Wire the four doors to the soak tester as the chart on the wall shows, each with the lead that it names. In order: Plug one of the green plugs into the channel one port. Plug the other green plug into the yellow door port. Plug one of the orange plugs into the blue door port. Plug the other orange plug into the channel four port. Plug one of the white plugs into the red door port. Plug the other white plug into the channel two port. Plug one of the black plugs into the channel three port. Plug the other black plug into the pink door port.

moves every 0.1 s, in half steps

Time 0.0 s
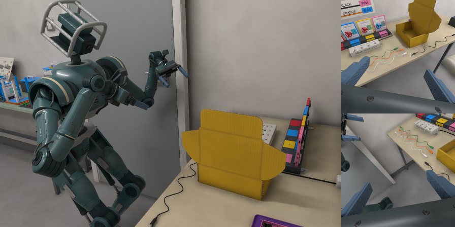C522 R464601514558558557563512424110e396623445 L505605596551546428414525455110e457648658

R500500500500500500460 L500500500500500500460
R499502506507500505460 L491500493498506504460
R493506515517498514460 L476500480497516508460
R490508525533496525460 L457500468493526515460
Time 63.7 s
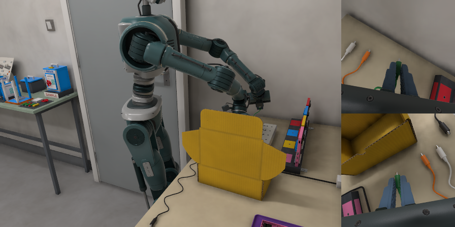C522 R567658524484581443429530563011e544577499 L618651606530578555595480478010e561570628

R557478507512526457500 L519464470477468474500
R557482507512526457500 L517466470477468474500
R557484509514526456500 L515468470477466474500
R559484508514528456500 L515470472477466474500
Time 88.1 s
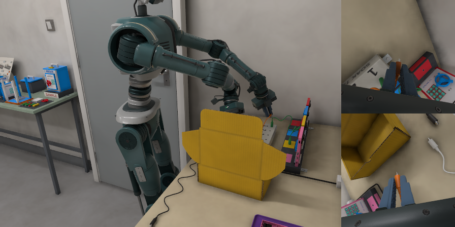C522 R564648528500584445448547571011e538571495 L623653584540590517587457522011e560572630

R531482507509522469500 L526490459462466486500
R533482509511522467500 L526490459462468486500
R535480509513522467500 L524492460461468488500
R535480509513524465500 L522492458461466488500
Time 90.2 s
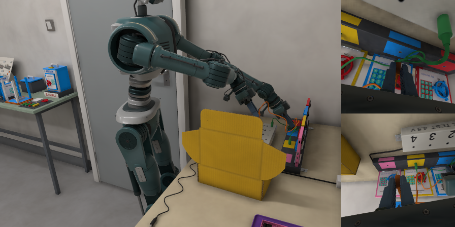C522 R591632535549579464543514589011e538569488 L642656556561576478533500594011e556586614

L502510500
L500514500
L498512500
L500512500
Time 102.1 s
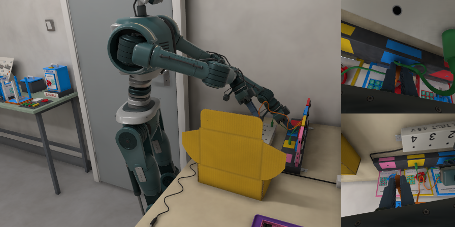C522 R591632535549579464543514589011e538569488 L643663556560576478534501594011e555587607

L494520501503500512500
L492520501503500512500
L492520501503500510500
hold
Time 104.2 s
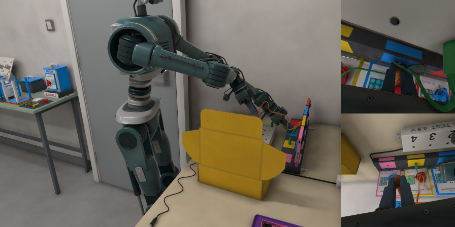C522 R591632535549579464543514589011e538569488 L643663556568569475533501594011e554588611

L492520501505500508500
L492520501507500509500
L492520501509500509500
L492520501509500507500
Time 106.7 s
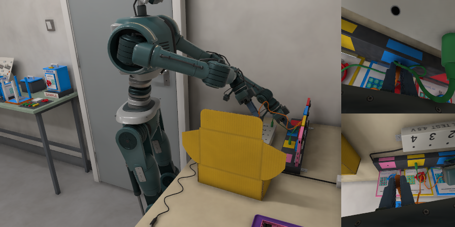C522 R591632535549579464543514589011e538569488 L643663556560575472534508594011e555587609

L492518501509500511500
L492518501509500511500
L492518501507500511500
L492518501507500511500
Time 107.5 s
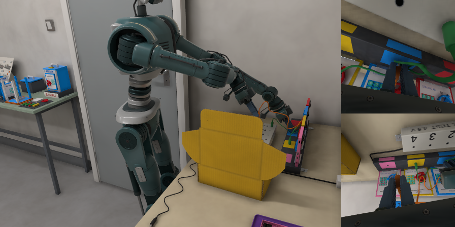C522 R591632535549579464543514589011e538569488 L644663556552583480533502594011e555584597

Le489494447
L488518499503500506500
hold
hold
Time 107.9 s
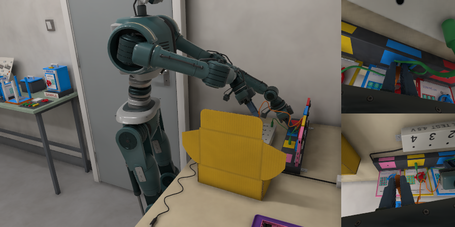C522 R591632535549579464543514589011e538569488 L644663556551584482533500594011e554582590

L492504499e513506551
L492492499e521502576
L494482501e518494565
L498476502
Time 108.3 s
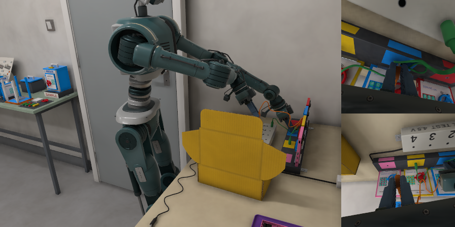C522 R592632535548580464543515589011e538569488 L643662556549585482533501594011e557582600

L498478502499500494500
L496484502497500486500
L492486503494500482500
L490486501492500483500
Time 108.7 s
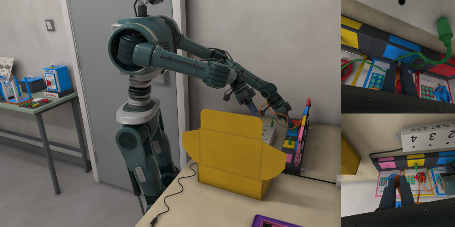C522 R592632535548580464543515589011e538569488 L642658556555581480533501594011e559581611

L494490499
L498496498498500496500
L500500500
hold
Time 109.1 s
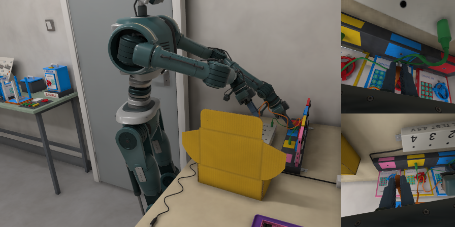C522 R591632535548580464543515589011e538569488 L641657556559578478533502594011e559581615

L498498500
R492504501498502500500 L496480500e507484515
R484508504496502500500 L492456503502502500500
R476514504492502501500e502504516 L483428510508506503500
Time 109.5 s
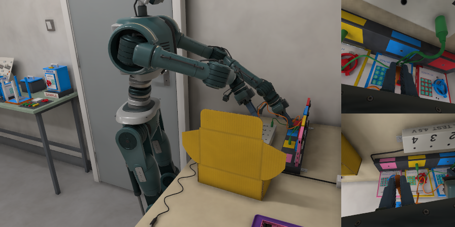C522 R590633535548579462544516589011e538570488 L640653556559578478534501594011e560579618

R472518505490504501500e500506518 L471414517517512506500
R474522502490504501500e498510518 L464418522529520509500
R478522500492502501500 L460438526539526512500
R484522498494500501500 L460456528544528514500
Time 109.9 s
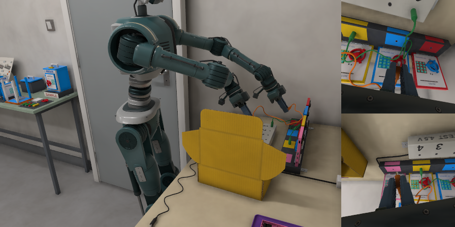C522 R585637536547577456545522586011e538572492 L633637561553584486545486588011e563567627

R488518499494500501500 L463470530544528514500
R490518499494502501500 L463480530544530514500
R490518497 L461486532542530516500
R491518495496500500500 L461494534542530518500
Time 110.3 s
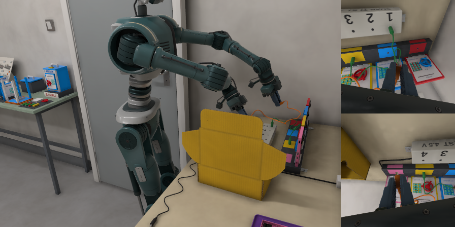C522 R582641536546575453546525585011e537574494 L625632568544590503564466569011e564560628

R493518495496500500500 L461498538542530518500
R494518497496500498500 L459506538540532518500e505480493
R492518497496500498500 L462510540538532518500
R492520497496500498500 L462516542538532518500
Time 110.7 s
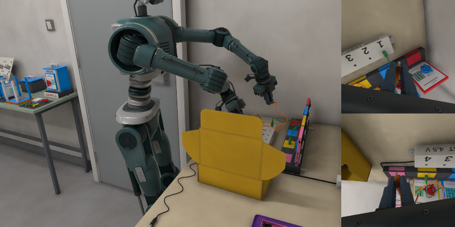C522 R581645535547573451546527584011e536576494 L617633576536591521581459541011e565556627

R493520495496500500500 L460522546538532520500
R493520495496500500500 L460530548536532521500
R493520493496500498500 L461536550536532521500
R493522493496500498500 L463542552536532523500
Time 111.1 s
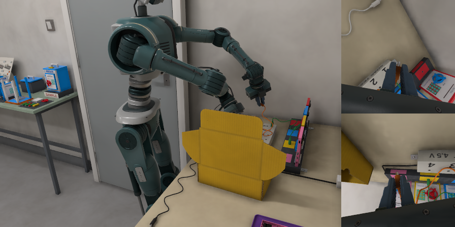C522 R580649533547572448546530584011e535579496 L609639586530588537593464510011e565557627

R495522492e497506506 L463548552534534523500
R495524492496498500500 L465556554532534523500
R495526490 L463564554532534523500
R495530488496500500500 L465572554532532523500e496534482
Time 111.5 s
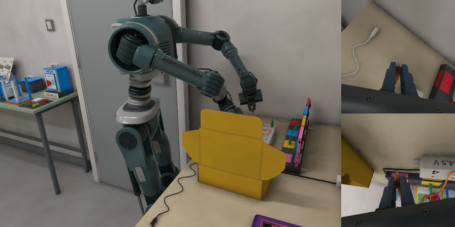C522 R578654532547570447546532583011e534581497 L602650597527581551596481479011e564561626

R499530486496500498500 L471578549530530521500e492546481
R499528488 L478578540524524518500e485560487
R499524490498500500500 L483574530515518513500
R499520490498500500500 L490560517509510507500
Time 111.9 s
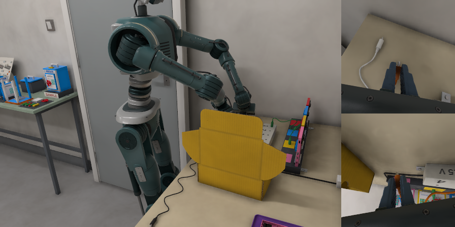C522 R578660529548569445546533582011e533584497 L597666606527575560592498461011e562572623

R499516494 L495544507504506504500
L498524500
hold
hold
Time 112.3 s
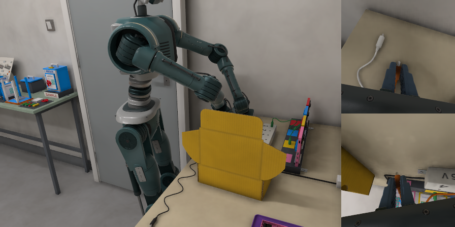C522 R578662528548569445546534582011e532585497 L596672607528574561591500458011e560576621

R502500500
hold
hold
hold
R502500500
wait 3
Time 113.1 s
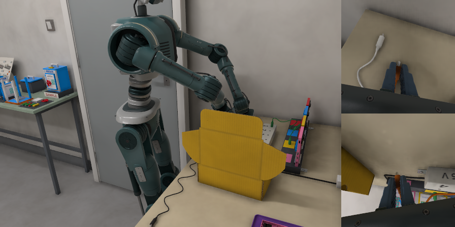C522 R578662528548569445546534582011e532585497 L596672606528574561591500458011e560576621

L500504500498498500519
L500502500
L500500500500500500500
L500496498502500500500
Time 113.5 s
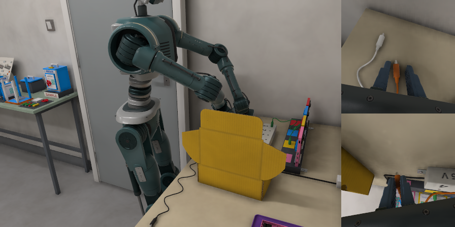C522 R578662528548569445546534582011e532585497 L596672607528574561591500458030e560577621

L497496494508500497500
L497496492513500493500
L495498490515500493500e492526475
L495500490515498493500e488528477
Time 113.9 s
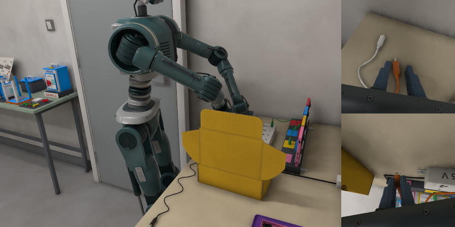C522 R578662528548569445546534582011e532585497 L596671605530567567591500459030e560579617

hold
L498500498504500498500
hold
L500500500
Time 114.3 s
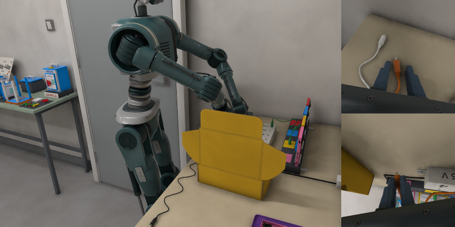C522 R578662528548569445546534582011e532585497 L595671604531565569591500459030e559581615

L500500500500498500497
L500500504500488500500
L501500508500478500500
L501502506502480500500
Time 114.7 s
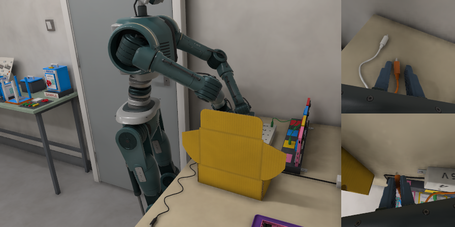C522 R578662528548569445546534582011e532585497 L596671605524565572595500468027e558582614

L500506502502488500500
L500506498500496500500
L500502500
hold
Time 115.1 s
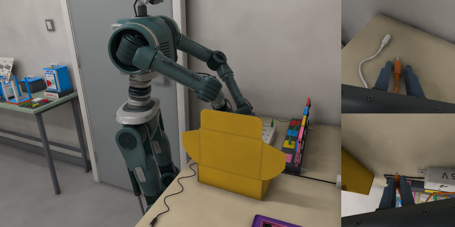C522 R578662528548569445546534582011e532585497 L595672605522564573596500471027e557584612

L500500502500500500473
hold
hold
hold
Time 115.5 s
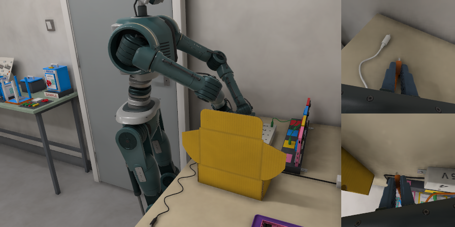C522 R578662528548569445546534582011e532585497 L596672605522564573596500471011e557584612

hold
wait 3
R500484500 L502476498498500498500
R500468500 L503454492496496496500
R502452498e514470483 L510434481489488489500
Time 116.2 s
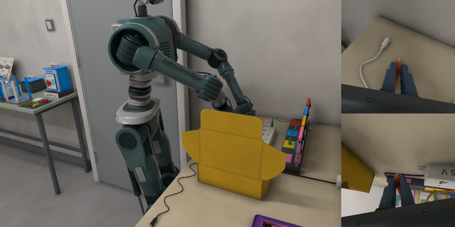C522 R578659528548569445546534582011e533584496 L596668605522565572596498472011e559580615

R504448496502500498500e516466478 L513430469482482482500
R504450496504500498500 L518434458476476476500
R503460494504500498500 L521448452471472473500
R505468493504500498500 L523458452469470471500
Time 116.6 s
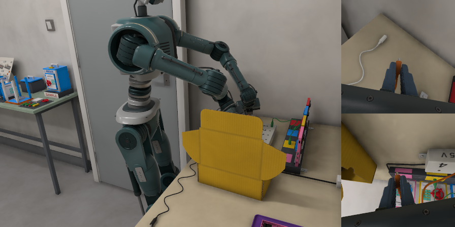C522 R579649528549569447546531583011e536577491 L599654597522573564597480490011e562572619

R503474494504500498500 L523466452469470471500
R503476494504500498500 L523472452469470473500
R503480494504500498500 L525478451467470473500
R505484493504500498500 L525480451467472473500e502490502
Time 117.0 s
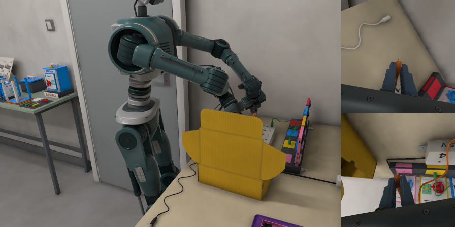C522 R580644526550570449546528584011e536575487 L604648587525582551591462518011e563570621

R505484493506500497500 L525482451467472473500e502490502
R505484493506500497500 L527484451467470473500
R503488494506500497500 L527488451467470473500
R504488496504500498500 L528490453467470473500
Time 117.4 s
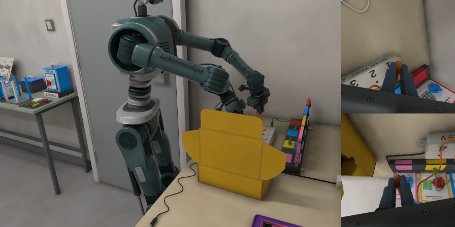C522 R581641525551571452547524585011e536573484 L609645576531588537576454546011e563569621

R505490493504500498500 L528492455467470475500
R505490493506500497500 L530492455465470475500
R506490495506500497500 L532494455465470475500
R506490495506500497500 L534496457466470477500
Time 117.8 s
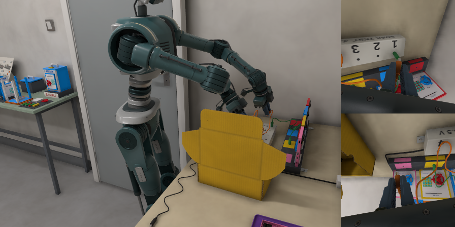C522 R582639524553572454547520586011e536572481 L615643567540589523555457572011e563571620

R506492495506500497500 L534498459464472477500
R508494495508500497500 L536500460464472477500
R508494495508502497500 L539504462464470477500
R510494495508502497500 L543510464464470477500
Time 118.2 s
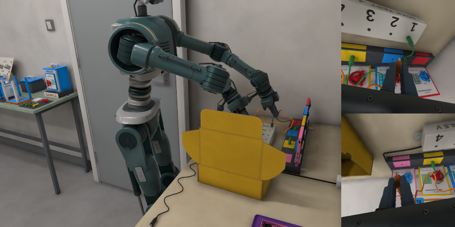C522 R583637523554573458548515587011e535571478 L623643558550586509532472591011e561575618

R510494495508502495500 L545514468464470477500
R514492497508502495500e499492488 L550524477466472479500
R516492498510502497500e501488492 L555534487468474481500
R518494500510502497500 L556542501474480484500
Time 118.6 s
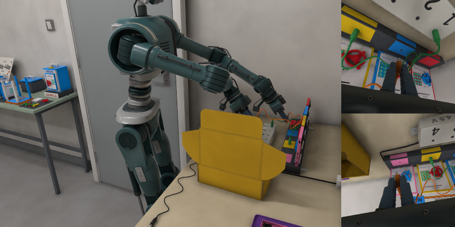C522 R586636522555574461549508587011e535569476 L633647553561580500509493599011e559581612

R518494500508502497500 L551546511483488490500
R512496501506502497500 L538538518491494495500
R508498501 L526528516
L513514511
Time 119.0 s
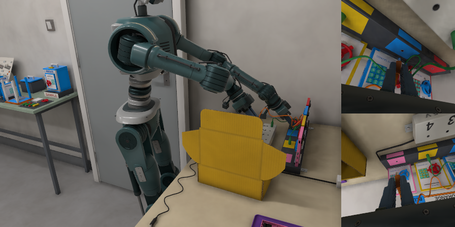C522 R589635522556575464551504586011e535569475 L642655555564577497503502600011e557584606

hold
hold
hold
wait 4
L500502500
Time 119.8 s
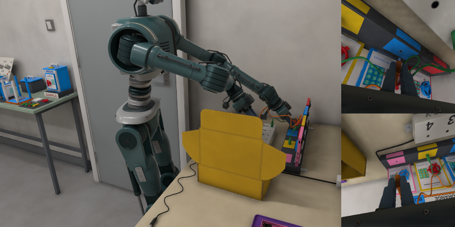C522 R589635522556575464551504586011e535569475 L642656556564577497503501600011e557584605

L500508500
L500512498
L500512498498498498500
L500512500
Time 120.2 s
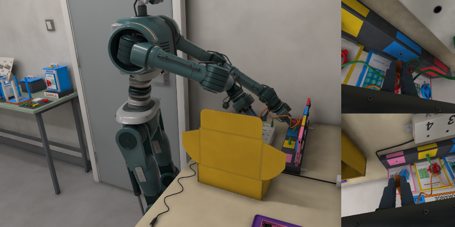C522 R589635522556575464551504586011e535569475 L642658556565576497502502600011e556585604

L498512502
L500510500
L500510500
L500510500
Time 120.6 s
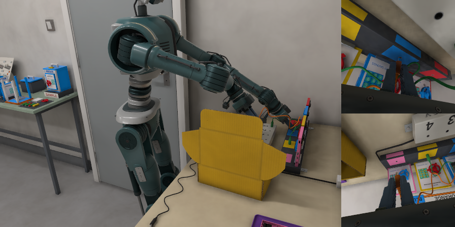C522 R589635522556575464551504586011e535569475 L642660556565576497502502600011e555586602

L500510500
L500508500
R500500500
L500506500
hold
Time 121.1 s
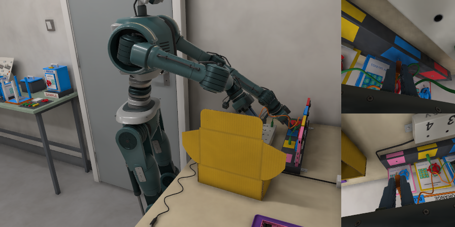C522 R588635522556575464551504586011e535569475 L642661556565576497502502600011e555586601

hold
L498506500
hold
L496506500
hold
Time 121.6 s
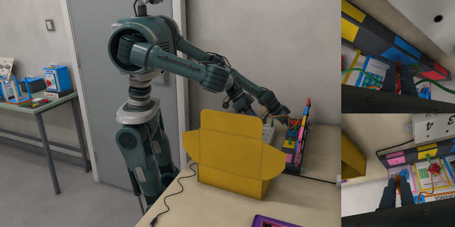C522 R588635522556575464551504586011e535569475 L642661556565576497502502600011e555586602

L496508500
hold
hold
hold
L498512500
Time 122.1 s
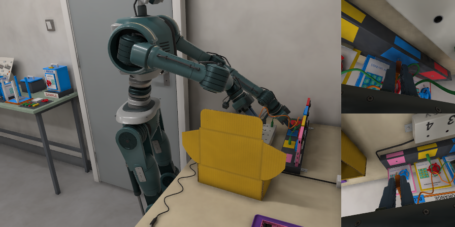C522 R588635522556575464551504586011e535569475 L642661556566575497502502600011e555587602

L496514500
L496514502
hold
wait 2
L496516502
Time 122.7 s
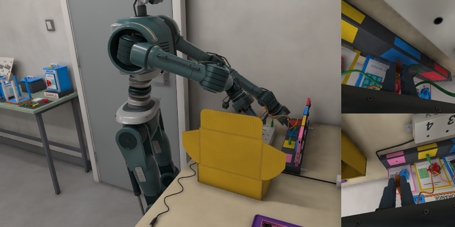C522 R588635522556575464551504586011e535569475 L642661556566575497502502600011e554587601

L496522502
L494524503
L494526503
L494520503
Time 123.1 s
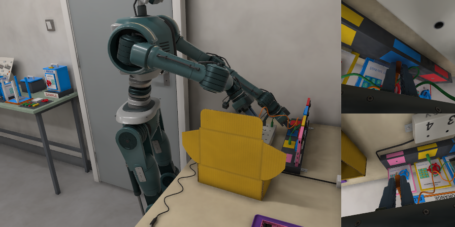C522 R588635522556575464551504586011e535569475 L642663556566575497502502600011e554587600

L494520503
hold
hold
L494514503
L496508502
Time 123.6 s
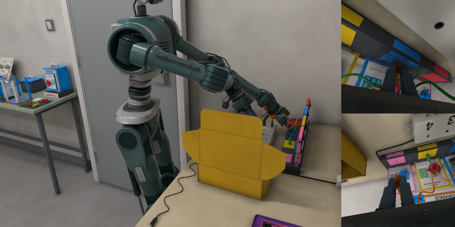C522 R588635522556575464551504586011e535569475 L642663556566575497502502600011e554587599

L498504502
L498500500
L498498500
hold
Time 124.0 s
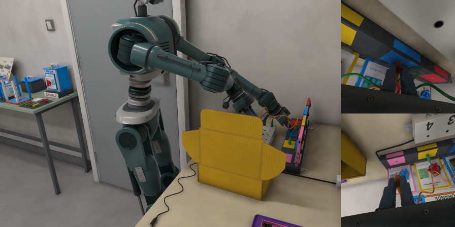C522 R589635522556575464551504586011e535569475 L642663556565576497502502600011e554587600

hold
L498498500500500502512
L498500500
hold
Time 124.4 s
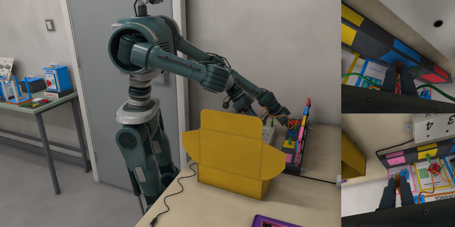C522 R589635522556575464551504586011e535569475 L642663556565576497502502600011e554587600

hold
hold
hold
hold
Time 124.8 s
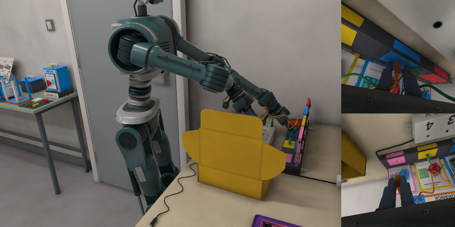C522 R589635522556575464551504586011e535569475 L642663556564576497502502600023e554587600

hold
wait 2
L498498500
R496502496 L488484501e511492535
R491506491500498500500 L472468501e516486565
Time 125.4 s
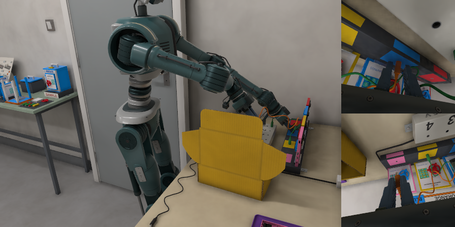C522 R588635522556575464551504586011e535569475 L641661556564577497502502600023e555587603

R491510485500496502500 L452448505
R490512483 L435438510502500502500
R499510492498498502500 L418444530509500509500
R513510507498500502500 L409466553516502517500e498478587
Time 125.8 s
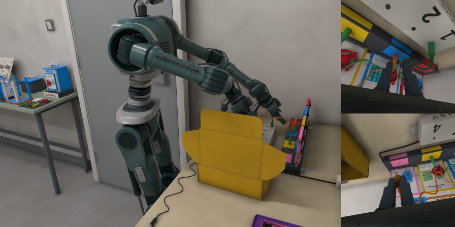C522 R587637519556575465549505587011e533570472 L628650559563578499502500600023e557583621

R531518535502502502500 L430494585523502526500e499476568
R544528560506504501500 L464516608529500533500e500476546
R548540578506506499500 L503520610530498535500e506478520
R548546584508506497500 L523512598521496534500
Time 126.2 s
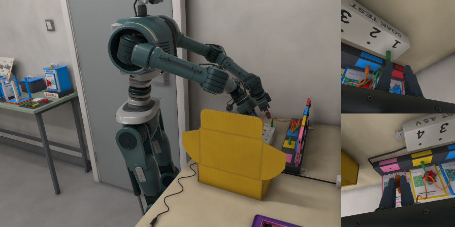C522 R595642530554577465551503586011e536573485 L620652579546588514505482598023e557578632

R541548574508504497500 L523500570513496529500
R535548553506502497500 L510492545506496524500
R525542528 L498490520502496516500
R519534508 L495490509499494510500
